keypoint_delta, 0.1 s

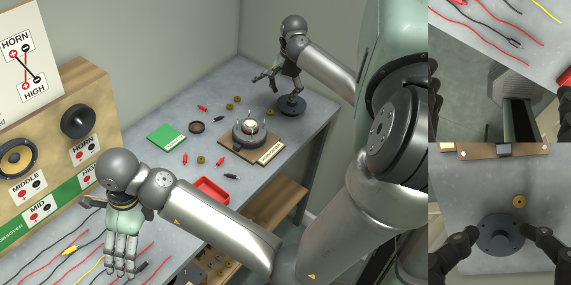R 237 878 1074, 0 100 -1, -76 0 65, 43, tips 0 -32 145, 23 101 130, 0 29 146, -23 99 132. L -160 800 478, 0 100 0, 25 0 97, 126, tips 0 76 145, 23 -74 147, 0 -74 147, -23 -74 147. Base. Camera 1001, 1 72 69, 100 -1 0

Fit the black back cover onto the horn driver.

R528517529505501498498501504t500499500i500501499m500503500r500502498 L500500500500500500500500500 B500500500
